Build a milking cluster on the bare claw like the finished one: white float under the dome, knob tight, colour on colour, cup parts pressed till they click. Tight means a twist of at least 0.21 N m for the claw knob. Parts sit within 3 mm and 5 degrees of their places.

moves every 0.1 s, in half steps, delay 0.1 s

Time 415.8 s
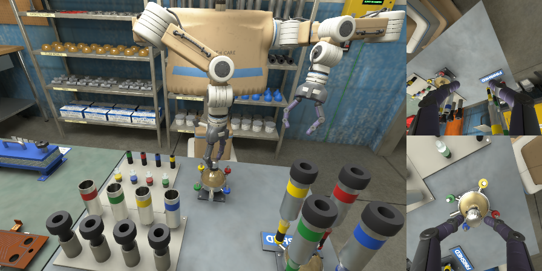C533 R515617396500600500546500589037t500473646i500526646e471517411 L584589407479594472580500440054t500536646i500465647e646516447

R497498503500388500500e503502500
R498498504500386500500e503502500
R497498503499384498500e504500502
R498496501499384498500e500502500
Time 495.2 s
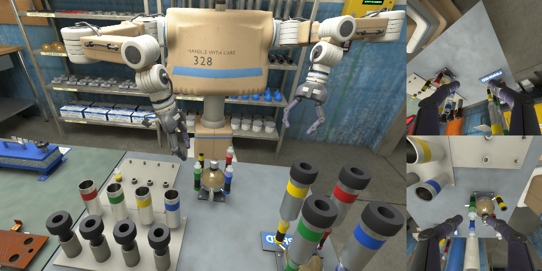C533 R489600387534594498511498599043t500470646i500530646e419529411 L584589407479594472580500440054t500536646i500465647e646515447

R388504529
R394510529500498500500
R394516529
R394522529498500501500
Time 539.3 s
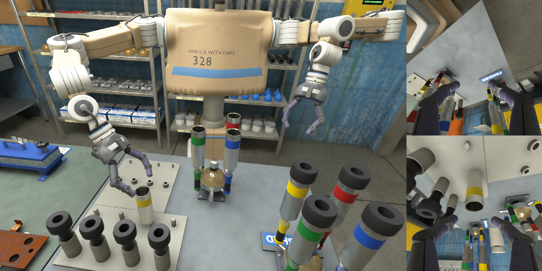C533 R462610359554582480536499593063t500460646i500540646e402538422 L583589407480594472580500440054t500536646i500465647e646515447

hold
hold
hold
R500512503t500505500i500495500
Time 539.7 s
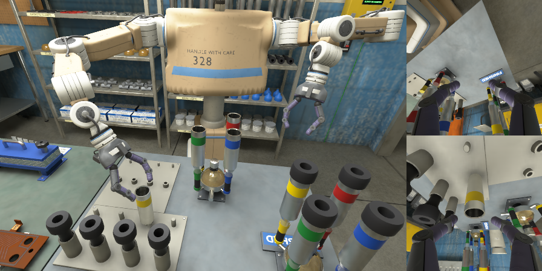C533 R462612359553582480536500593063t500460646i500540646e402539422 L583589407480594472580500440054t500536646i500465647e646515447

R500526503
R501532504t500505500i500495500
R501528502t500505500i500495500
R500522503t500505500i500495500
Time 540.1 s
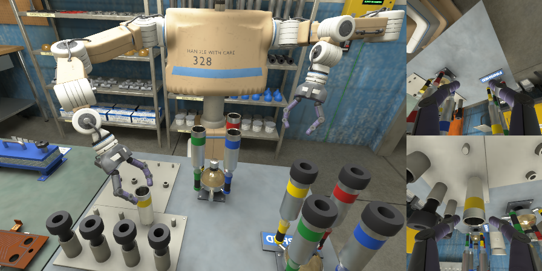C533 R462618359553582480536500593053t500465646i500535646e403542422 L583589407480594472580500440054t500536646i500465647e646515447

R500512503t500505500i500495500
R500504503t500505500i500495500
Rt500505500i500495500
Rt500505500i500495500
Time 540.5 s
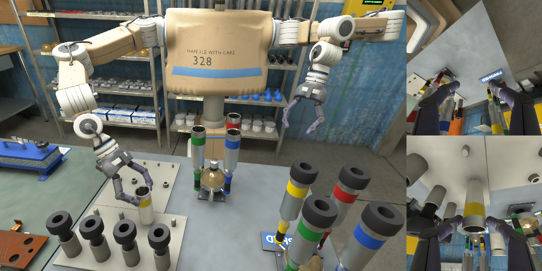C533 R462621359553582480536500593041t500472646i500530646e403543422 L583589407480594472580500440054t500536646i500465647e646515447

Rt500501500i500499500
Rt500516495i500476493
R501494502t500531486i500456478
R501474502t500540477i500445464
R501450502
R500424503t500540478i500445463
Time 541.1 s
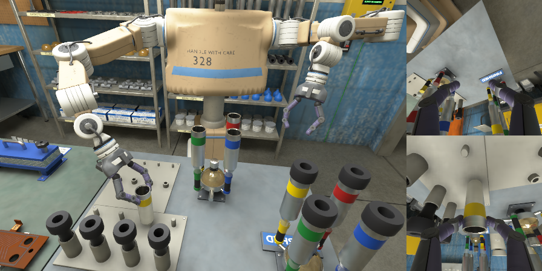C533 R462619359553582480536500593035t500475645i500527646e403543421 L583589407480594472580500440054t500536646i500465647e646515447

R500412506500496500500t500539479
R504394507500492500500
R510388512500490500500
R518384521500488500500
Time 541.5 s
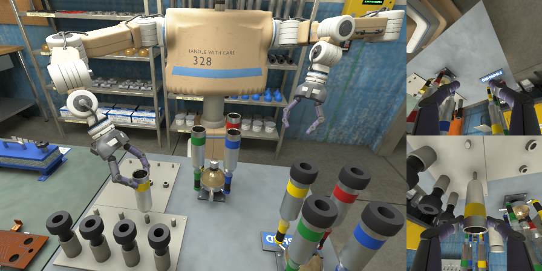C533 R462603359554582481534500594035t500476645i500527646e401535422 L583589407480594472580500440054t500536646i500465647e646515447

R525384529500486500500e505438496
R529390538500484500500
R535394544500484500500
R540398550502482499500
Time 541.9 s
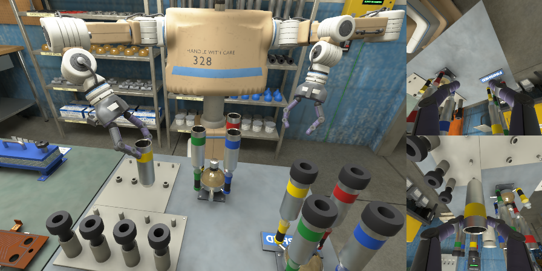C533 R466580364555582485526501597035t500476645i500527646e400523422 L583589407480594472580500440054t500536646i500465647e646515447

R544404555502482499500e517442499
R549410561502482499500e515440503
R554418567500482500500e515442506
R558428574500482500500e518452503
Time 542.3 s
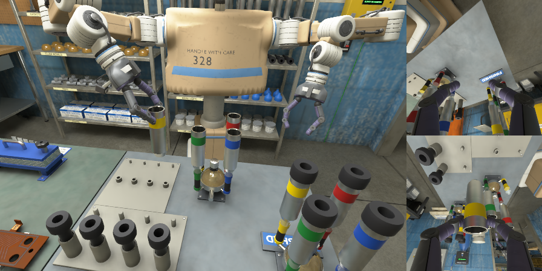C533 R475561375557582491514500599035t500476645i500527646e402512423 L583589407480594472580500440054t500536646i500465647e646515447

R563438580502482499500e520462499
R565456584502482499500
R569472585502482499500
R569504585502482499500
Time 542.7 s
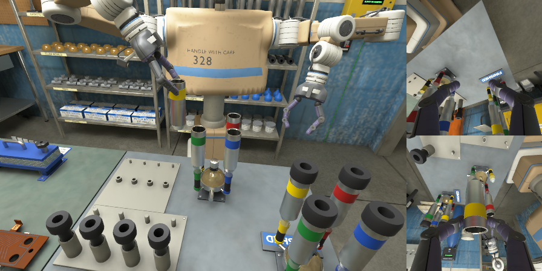C533 R488549391557582498502500600035t500476645i500527646e405504424 L584589407480594472580500440054t500536646i500465647e646515447

R563534580502484499500
R550568565502486499500
R534588547502486499500
R519598526500488497500
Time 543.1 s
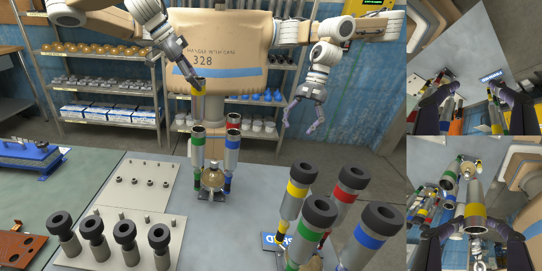C533 R500555406557582505491500600035t500476645i500527646e409507420 L584589407480594472580500440054t500536646i500465647e646515447

R509594514499492498500
R501572507500496500500
R498546504500498500500
R497520503
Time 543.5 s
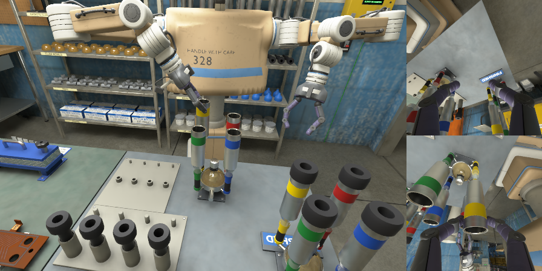C533 R503574410556582509485500599035t500476645i500527646e411518416 L584589407480594472580500440054t500536646i500465647e646515447

hold
hold
hold
hold
hold
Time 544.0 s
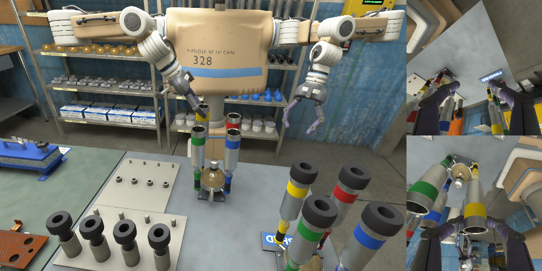C533 R503577410557582509485500599035t500476645i500527646e410520416 L584589407480594472580500440054t500536646i500465647e646515447

R497498503
hold
hold
R498496501
hold
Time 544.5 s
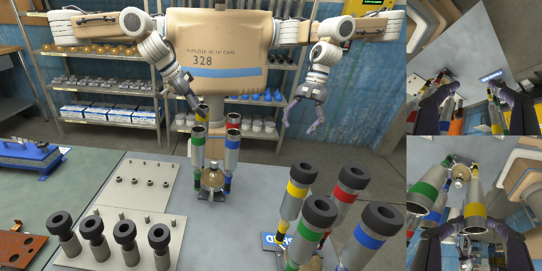C533 R503577410557582509485500599035t500476645i500527646e410521416 L584589407480594472580500440054t500536646i500465647e646515447

hold
R500502500503500500500
R502508499504500502500
R500514500504500502500
R500516503
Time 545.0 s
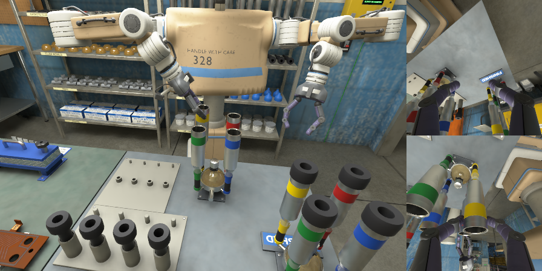C533 R503578409556582510485498599035t500476645i500527646e411521415 L584589407480594472580500440054t500536646i500465647e646515447

R500518503
R498518501
R498516501
R498514501
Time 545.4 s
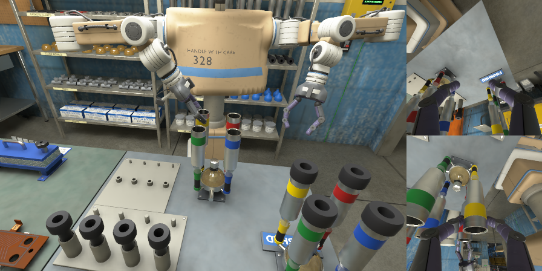C533 R503583409556582511485497599035t500476645i500527646e411524415 L584589407480594472580500440054t500536646i500465647e646515447

R497518503
R497522503t500538480
R497524503t500539479i500445464
R497528503
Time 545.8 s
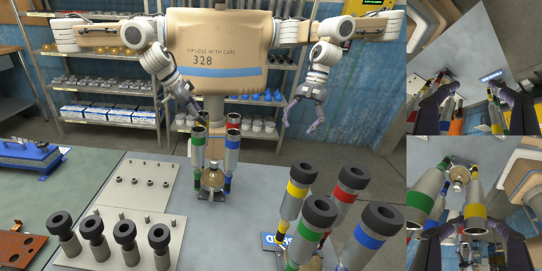C533 R503584409557582511485498599035t500476645i500528646e411525415 L584589408480594472580500440054t500536646i500465647e646515447

hold
hold
hold
R497510505
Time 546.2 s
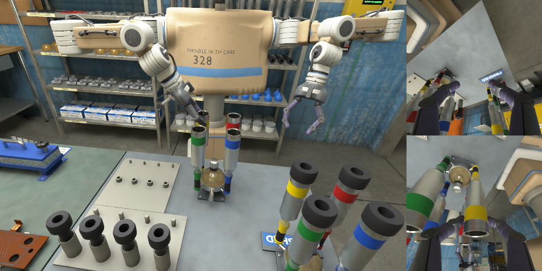C533 R504585409557581511485498599035t500477644i500528646e411526415 L584589407480594472580500440054t500536646i500465647e646515447

R494500505
R497494505
R498492504
R498492504
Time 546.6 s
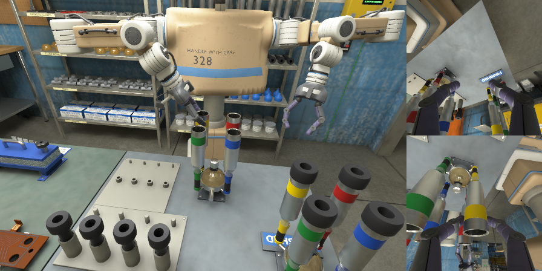C533 R503584409556582511485497599035t500476644i500528646e411525415 L584589407480594472580500440054t500536646i500465647e646515447

hold
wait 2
R500496503t500521492i500467487
R500498503t500501500i500499500
R498496501t500498500i500502500
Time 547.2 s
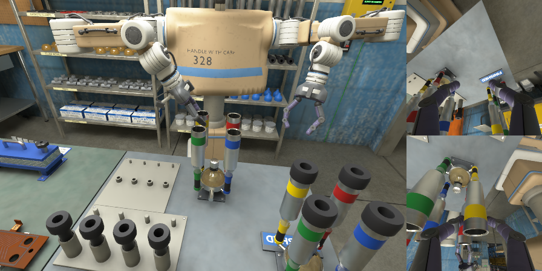C533 R503584409556582511485498599035t500476645i500528646e411525415 L584589407480594472580500440054t500536646i500465647e646515447

R497490503t500496500i500503500
R497470503t500489500i500509500
R496448501t500483501i500515500
R489438493500502500500t500487501i500511500
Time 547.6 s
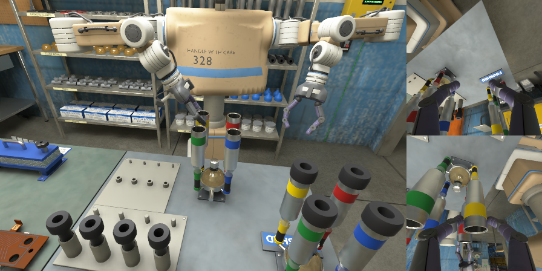C533 R503582409556582511485497599046t500470645i500533647e411523415 L584589407480594472580500440054t500536646i500465647e646515447

R476442484500506500500i500505500
R452458462499512498500
R429474444499518496500
R416490435499522496500
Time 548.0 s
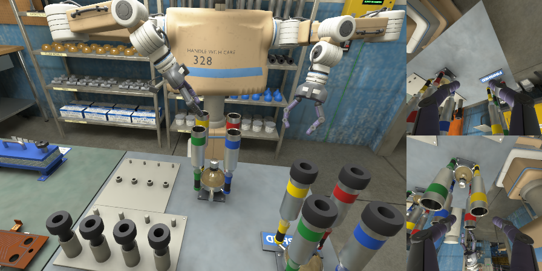C533 R498571405557582508489498599069t500458646i500543647e407518418 L584589407479594472580500440054t500536646i500465647e646515447

R413500432497524497500
R414506429497526497500
R415510430497528497500
R415514430496530495500
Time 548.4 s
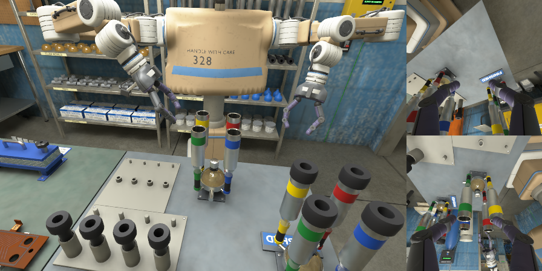C533 R481570390560580497506499600069t500458646i500543647e397520426 L583589407480594472580500440054t500536646i500465647e646515447

R412516430496532495500e469510531
R416518432496532495500
R419518432495532497500
R419522432495532497500
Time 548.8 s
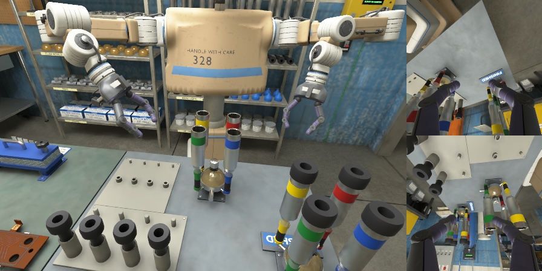C533 R464574375561578483527500596069t500457646i500543647e390522432 L583589407480594472580500440054t500536646i500465647e646515447

R418526433496532495500
R422528435496532495500
R422532435497532497500
R420534434497532497500
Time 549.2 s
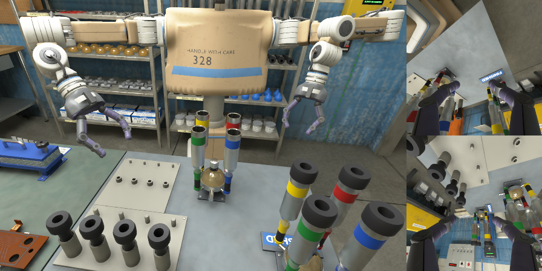C533 R447579360558575468547501588069t500457646i500543647e388526435 L583589407480594472580500440054t500536646i500465647e646515447

R423536434496530495500
R426542437495528497500
R428548440496528498500
R433558442497526497500
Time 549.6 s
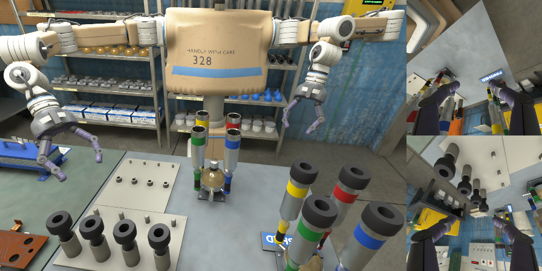C533 R430588346552573456564500577069t500457646i500543647e389530433 L583589407480594472580500440054t500536646i500465647e646515447

R442566447497524497500
R459576464496518498500
R478576480497514500500
R494564492
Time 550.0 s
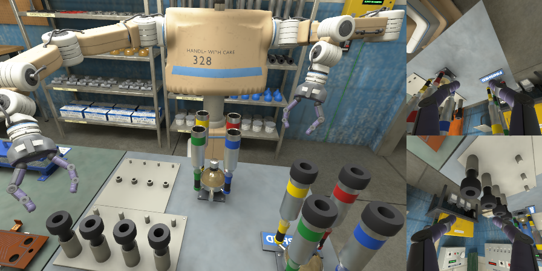C533 R417601335546571447576500565069t500457646i500543647e395537427 L583589407480594472580500440054t500536646i500465647e646515447

R502542499
R504520502
hold
hold
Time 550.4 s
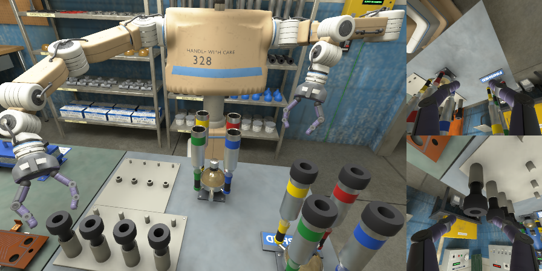C533 R416612334544571445578500563069t500457646i500543647e398542426 L583589407480594472580500440054t500536646i500465647e646515447

hold
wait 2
R504496505
R507496505
R504496505
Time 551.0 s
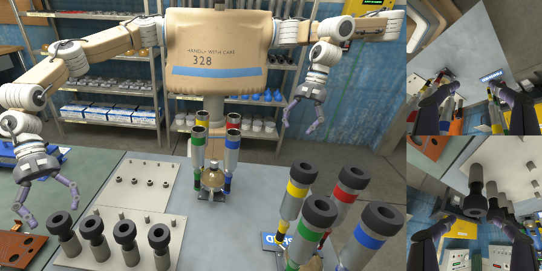C533 R416612334544571445578500563069t500457646i500543647e398542426 L583589407480594472580500440054t500536646i500465647e646515447

hold
hold
R503496503
hold
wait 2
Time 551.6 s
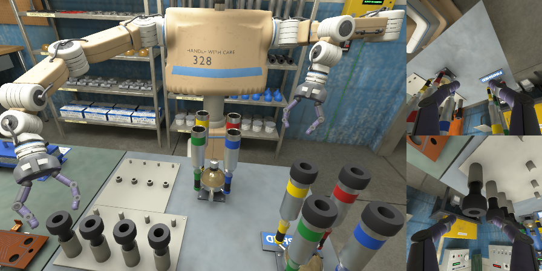C533 R417612334544571445578500563069t500457646i500543647e398542426 L583589407480594472580500440054t500536646i500465647e646515447

R503508503499500498500t500505500i500495500
R501520504
R501526504t500505500i500495500
R501524504t500505500i500495500
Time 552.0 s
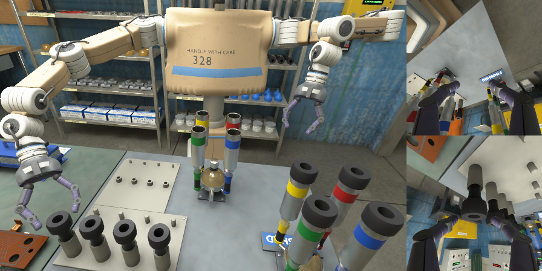C533 R417615334545570445578500563061t500462646i500539647e399544426 L583589407480594472580500440054t500536646i500465647e646515447

R501516504t500505500i500495500
R503508503t500505500i500495500
Rt500505500i500495500
Rt500505500i500495500
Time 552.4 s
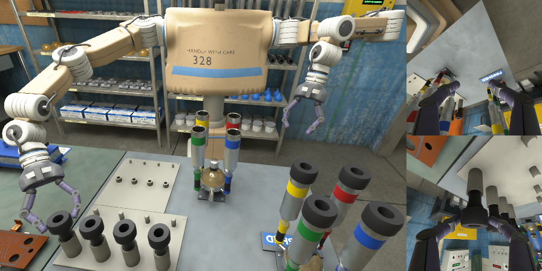C533 R417618334545570445578500563050t500467646i500534647e400546425 L583589407480594472580500440054t500536646i500465647e646515447

Rt500507499i500489498
Rt500523493i500466488
Rt500537483i500448472
R501492504t500541479i500444465
R501472504t500542479i500443465
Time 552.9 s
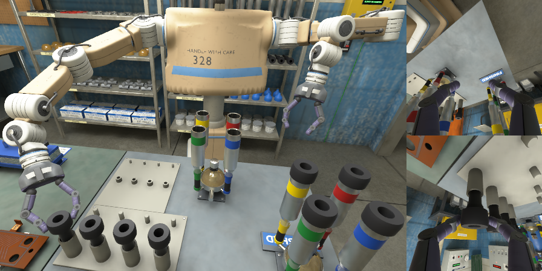C533 R417618334545571445578500563044t500470646i500531646e401546425 L583589407480594472580500440054t500536646i500465647e646515447

R501448504t500540479i500442464
R503430503t500540480
R503420503
R503412503
